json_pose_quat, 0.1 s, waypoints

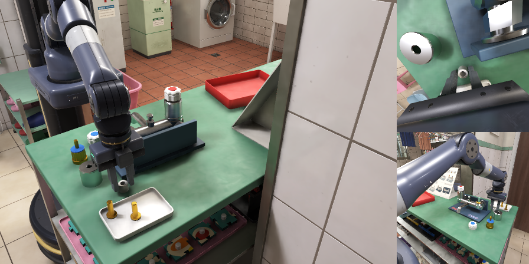R 696 -118 23, 0 0 -100, 5 100 0, 29. Base. Camera 1280 -358 552, -66 53 -54, 63 78 1
{"arm": {"position": [0.696, -0.118, 0.023], "rotation": [0.002, -0.026, -1.000, -0.002], "gripper": 0.029}, "base": [0.000, 0.000, 0.000]}

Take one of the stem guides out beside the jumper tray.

{"arm": {"rotation": [0.000, -0.029, -1.000, -0.005], "gripper": 0.034}, "base": [0.000, 0.000, -0.001]}
